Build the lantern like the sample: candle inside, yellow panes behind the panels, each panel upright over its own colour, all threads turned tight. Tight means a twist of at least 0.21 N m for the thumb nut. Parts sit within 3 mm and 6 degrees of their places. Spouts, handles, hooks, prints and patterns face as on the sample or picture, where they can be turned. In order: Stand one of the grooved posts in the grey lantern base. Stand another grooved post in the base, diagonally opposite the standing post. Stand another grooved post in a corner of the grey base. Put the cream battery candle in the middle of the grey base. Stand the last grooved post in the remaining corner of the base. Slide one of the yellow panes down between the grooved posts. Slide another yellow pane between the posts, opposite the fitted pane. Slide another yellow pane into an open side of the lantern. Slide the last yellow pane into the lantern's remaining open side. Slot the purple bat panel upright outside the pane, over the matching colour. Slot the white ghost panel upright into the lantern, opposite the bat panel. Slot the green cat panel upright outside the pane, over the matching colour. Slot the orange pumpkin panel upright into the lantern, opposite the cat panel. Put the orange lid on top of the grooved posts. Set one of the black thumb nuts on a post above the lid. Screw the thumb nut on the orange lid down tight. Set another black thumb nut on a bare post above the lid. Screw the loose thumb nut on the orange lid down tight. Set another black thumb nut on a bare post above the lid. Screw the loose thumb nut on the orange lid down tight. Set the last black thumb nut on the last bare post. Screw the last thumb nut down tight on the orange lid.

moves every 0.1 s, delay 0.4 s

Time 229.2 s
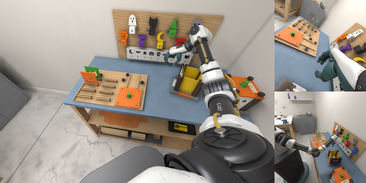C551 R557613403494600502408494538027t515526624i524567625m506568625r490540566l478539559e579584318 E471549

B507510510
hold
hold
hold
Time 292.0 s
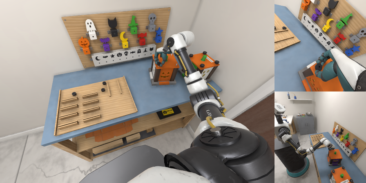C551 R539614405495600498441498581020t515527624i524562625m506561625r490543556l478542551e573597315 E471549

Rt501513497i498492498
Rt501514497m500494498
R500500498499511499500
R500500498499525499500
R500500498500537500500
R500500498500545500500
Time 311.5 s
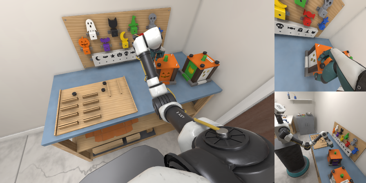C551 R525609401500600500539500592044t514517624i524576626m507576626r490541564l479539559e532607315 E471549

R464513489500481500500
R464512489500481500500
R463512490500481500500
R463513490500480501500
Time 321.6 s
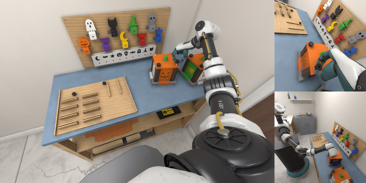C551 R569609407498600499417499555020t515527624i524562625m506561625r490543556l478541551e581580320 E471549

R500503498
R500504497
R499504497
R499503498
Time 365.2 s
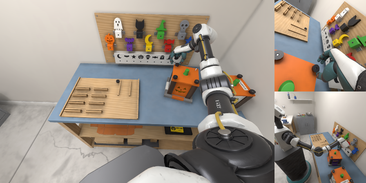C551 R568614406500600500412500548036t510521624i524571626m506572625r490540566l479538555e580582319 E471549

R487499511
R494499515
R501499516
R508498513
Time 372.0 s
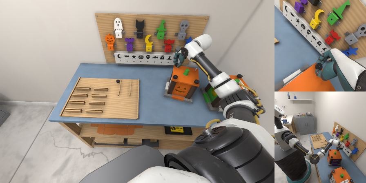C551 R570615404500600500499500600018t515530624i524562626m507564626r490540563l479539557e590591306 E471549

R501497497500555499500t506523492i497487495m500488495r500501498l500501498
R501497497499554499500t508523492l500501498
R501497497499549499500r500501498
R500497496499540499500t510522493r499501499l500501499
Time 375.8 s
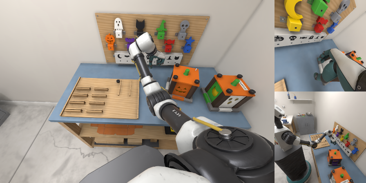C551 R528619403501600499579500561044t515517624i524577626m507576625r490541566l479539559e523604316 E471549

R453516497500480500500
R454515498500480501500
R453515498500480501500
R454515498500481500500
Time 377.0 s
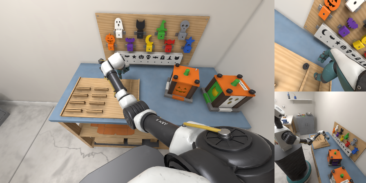C551 R471640402500600499506501600044t515517624i524577626m507576625r490541566l479539559e501604305 E471549

R500504498
R501502498
hold
hold
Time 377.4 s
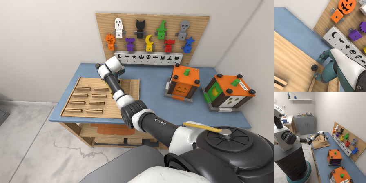C551 R467646402500600499499501600044t515517624i524577626m507576625r490541566l479539559e500604305 E471549

hold
hold
hold
R500498500
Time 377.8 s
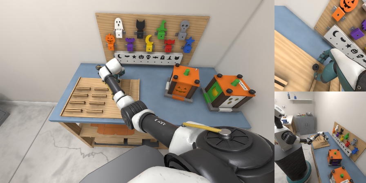C551 R467647402500600499500501600044t515517624i524577626m507576625r490541566l479539559e500604305 E471549

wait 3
R499504500501500500500t500505500i500495500m500495500
R499511500
R499514500501500500500t500505500i500495500m500495500
R500511500t500504500i500495500m500495500
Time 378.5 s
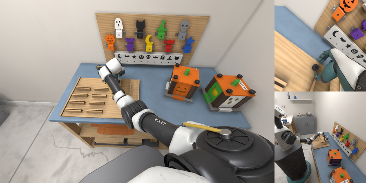C551 R467647402500600499500501600044t515517624i524577626m507576625r490541566l479539559e500604305 E471549

R500505499t500504500i500495500m500495500
Rt500504500i500494500m500495500
Rt500505500i500494500m500495500
Rt500505500i500494500m500495500
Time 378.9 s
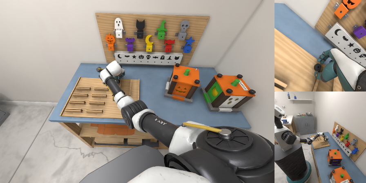C551 R467653403500600500500500600032t515523625i524570626m507570625r490541566l479539559e501604305 E471549

Rt500500499i500499500m500495500
Rt500504499i500498499m500498499
Rt501510497i499495498m499497498r500500499l500500499
Rt501515496i499494498m499496497r500500497l500500497
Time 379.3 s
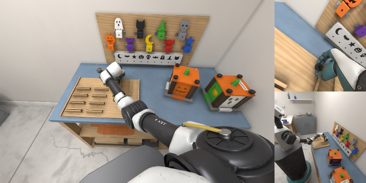C551 R467653403500600500500500600022t515527625i524564626m507564626r490541566l479539559e501604305 E471549

Rt501512498i499495499
Rm500496499r500500497l501500497
Rt501510498i499494499r500500497
Ri499493498l501501498
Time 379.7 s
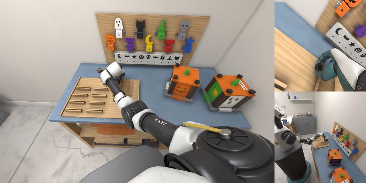C551 R467653403500600500500500600020t515528624i524563625m506563625r490541564l479539558e501604305 E471549

R500497499t501511497m500495498r500500497l500500498
R500488499l500500498
R499477499t501512497r500501497l500500498
R499473499m500495498l500501498
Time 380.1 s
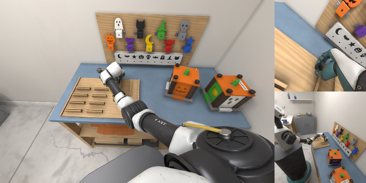C551 R467653403500600500500500600020t515528624i524564626m506563625r490541561l479540555e501604305 E471549

R500476498
R500485498i499493498r499501499l500501499
R499493499t502513497r499501499l500501499
hold
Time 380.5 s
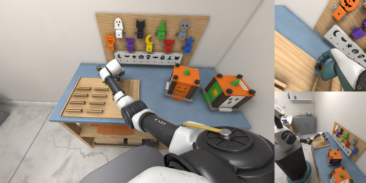C551 R467647403500600500500500600020t515528624i524563626m506563625r490541558l479540552e500604305 E471549

Rt502514496m500494498r500501499
Ri498492498 B500500499
B501497490
Ri498492497 B504493473
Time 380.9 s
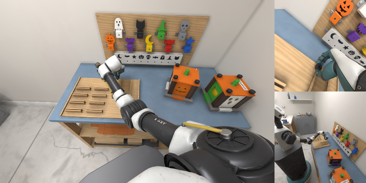C551 R467643403500600500500500600020t515528624i524563626m506563625r490542556l478542551e500603306 E471549

B506488455
B508485443
B509484439
B508485441
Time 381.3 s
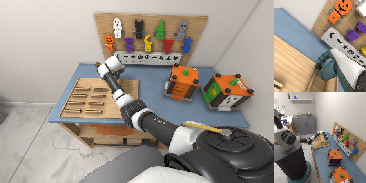C551 R467643403500600500500500600020t515528624i524563626m506563625r490543556l478542551e500603307 E471549

B506487452
B504491467
B502497486
hold
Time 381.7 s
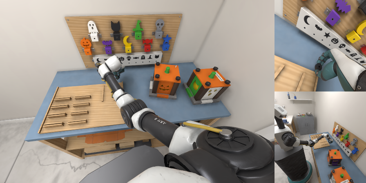C551 R467644403500600500500500600020t515528624i523563625m506563625r490543556l478542551e500603305 E471549

hold
hold
R502499500
hold
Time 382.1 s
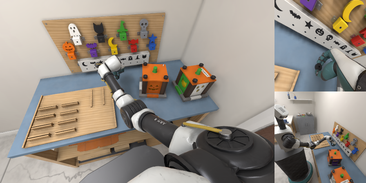C551 R466643403500600500500500600020t515528624i523563625m506563625r490543556l478542551e499603305 E471549

hold
hold
hold
R500487498
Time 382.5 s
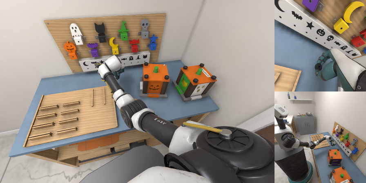C551 R467643403500600500500500600020t515528624i523563625m506563625r490543556l478542551e500603306 E471549

R500475499
R500460499
R501452499
R508447499
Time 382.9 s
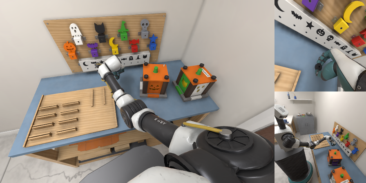C551 R467642403500600500500500600020t515528624i523563625m506563625r490543556l478542551e500603306 E471549

R518448499500499500500t500514496i499492498
R533457500500498500500
R544468500500497500500
R551480500499496500500
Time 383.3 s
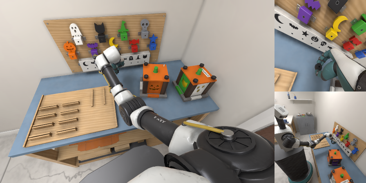C551 R468624403500600500500500600020t515528624i523563625m506563625r490543556l478542551e498600308 E471549

R554487500500496499500
R556490500500496499500
R555491500500496500500
R555490501500497500500
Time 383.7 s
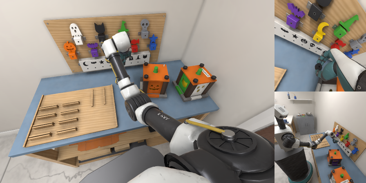C551 R485610404499600500496500600020t514529624i524563626m506563625r490543556l478542551e508601313 E471549

R555491500500497500500
R555490500500496500500
R556490500500496501500t502514496m500493497
R555490500500497501500
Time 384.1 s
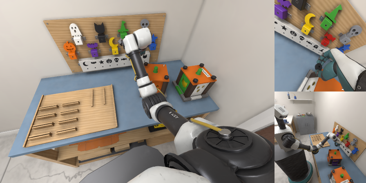C551 R508607404500600501490499600020t514529624i524563626m506563625r490543556l478542551e527604317 E471549

R553491500500497501500
R547492500500497500500
R537496500500497500500
R522503499
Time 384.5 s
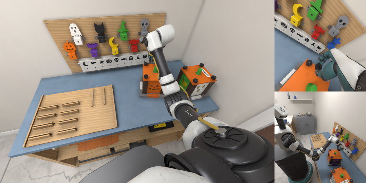C551 R531604405499600500485499599020t514528624i524563625m507563625r490543556l478542551e553602318 E471549

R510509499
R502510499
R500507499
R500504499
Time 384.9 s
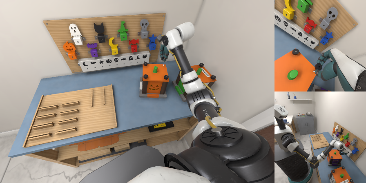C551 R547603405499600500481500598020t514528624i524563625m507563625r490543556l478542551e571596316 E471549

hold
R499500498
Rt503514496m499494497
R499498499
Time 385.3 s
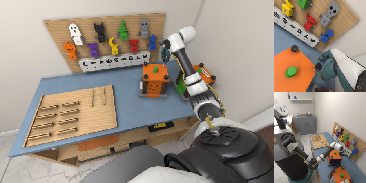C551 R548607405499600500481500598020t514528624i524563625m507563625r490543556l478542551e573597314 E471549

hold
hold
hold
hold
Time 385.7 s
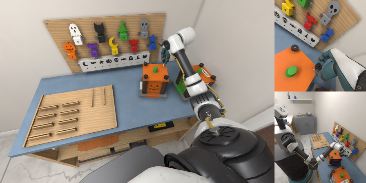C551 R548608405499600500481500598019t516528624i524563626m506563625r490543556l478542551e573598314 E471549

hold
R499498498
hold
R499498498t500514496i499491497m500495498
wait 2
R500499498500500501500
R500501498
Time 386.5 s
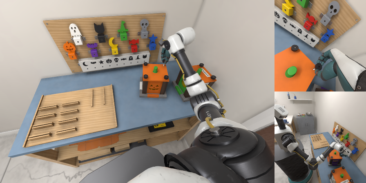C551 R548608405499600500481499598019t516528624i524563626m506562625r490543556l478542551e573598314 E471549

R501503498500500502500
R501503498
R501502498500500501500
R500502498
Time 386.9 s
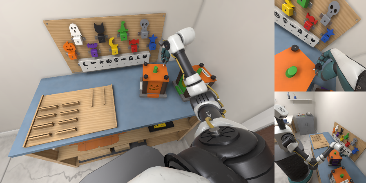C551 R548608405498600500481500598019t515528624i524563625m506563625r490543556l478542551e574598313 E471549

R500502498
R500503498
R500503499
R499504499
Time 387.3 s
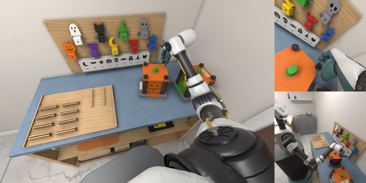C551 R548610405496600500481499598019t515528624i524563625m506563625r490543556l478542551e575598312 E471549

R499504498
R499504498
hold
R500500498
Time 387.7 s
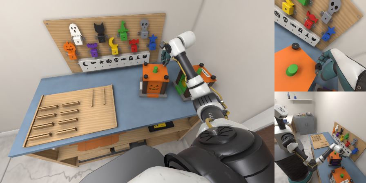C551 R548612405496600500481499598019t515528624i524563625m506563625r490543556l478542551e576598311 E471549

hold
hold
R500499499500514500500
R500499498500529500500
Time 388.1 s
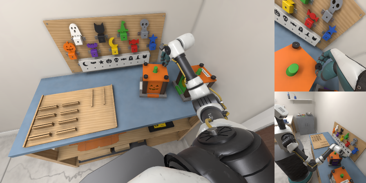C551 R548614405496600500481499598019t515529624i524563625m506563625r490543556l478542551e576599311 E471549

R499499498500540500500
R500500498500546500500
R500499498500549500500
R499499498500550499500
R499499498499549499500
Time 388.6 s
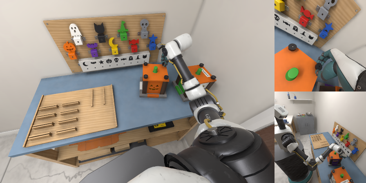C551 R548614405496600501507499600019t514529624i525563625m506563625r490543556l478542551e566604312 E471549

R499499498499546499500
R499499498500530499500
Rt503513496i497491497
R500499498500502500500
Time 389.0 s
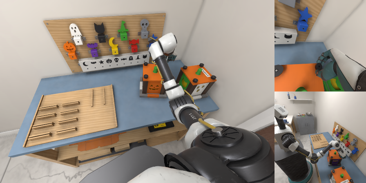C551 R548614405497600504569499572019t514529624i525563625m506563625r490543556l478542551e544605318 E471549

hold
R500499498500499500500t502510498i499493498m501496499
R499499498500495500500t500504500i500497500m500499500
R499499498500487500500t499499500i500501500m500501500
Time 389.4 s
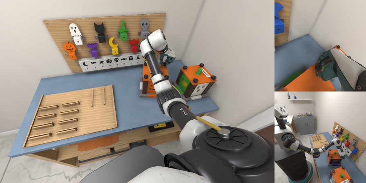C551 R548614405499600504590499544019t514529624i524563625m506563625r490543556l478542551e538601320 E471549

R500499499500471500500t499497500i500503500m499503500
R500500499500456500500t499495500i500505500m500505500
R500499499500448500500t500494500i500506500m500508500r500500503l500499504
R500497499501447500500t500497500m501506500r500499504l500499503
